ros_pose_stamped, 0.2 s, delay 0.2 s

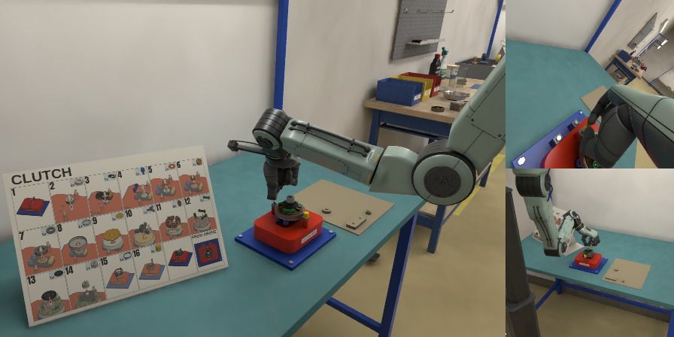R 584 196 114, 2 -2 -100, 67 -74 3, 1, tips 23 40 129, 25 67 131, 8 54 76, -13 52 67. Base. Camera -202 694 587, 81 -44 -39, -46 -89 3
pose: {position: {x: 0.5838, y: 0.1962, z: 0.1138}, orientation: {x: 0.933, y: 0.359, z: 0.004, w: 0.014}}
gripper: {position: 0.0012}
thumb: {thumb_x: 0.0226, thumb_y: 0.0400, thumb_z: 0.1286}
index: {index_x: 0.0246, index_y: 0.0667, index_z: 0.1307}
middle: {middle_x: 0.0084, middle_y: 0.0539, middle_z: 0.0761}
ring: {ring_x: -0.0134, ring_y: 0.0521, ring_z: 0.0672}
base: {forward: 0.0000, left: 0.0000, turn_left: 0.000}

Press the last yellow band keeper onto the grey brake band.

pose: {position: {x: 0.5840, y: 0.1961, z: 0.0985}, orientation: {x: 0.933, y: 0.359, z: 0.004, w: 0.014}}
gripper: {position: 0.0000}
thumb: {thumb_x: 0.0235, thumb_y: 0.0468, thumb_z: 0.1256}
index: {index_x: 0.0257, index_y: 0.0611, index_z: 0.1278}
middle: {middle_x: 0.0084, middle_y: 0.0532, middle_z: 0.0767}
ring: {ring_x: -0.0134, ring_y: 0.0522, ring_z: 0.0672}
base: {forward: -0.0003, left: 0.0000, turn_left: 0.000}
